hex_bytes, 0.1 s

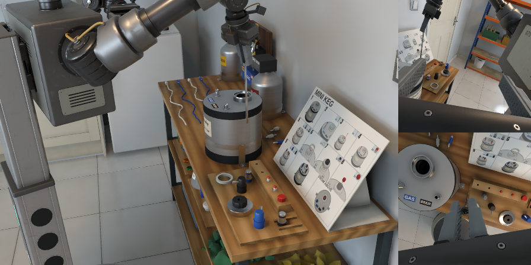R 124 434 1346, 20 97 17, 66 0 -75, 12. L -252 346 1614, 47 11 -87, -87 -7 -48, 110. Camera 833, -2 45 89, 100 5 0

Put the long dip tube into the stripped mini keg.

83871B7398237E779CEBA800800800800800800000
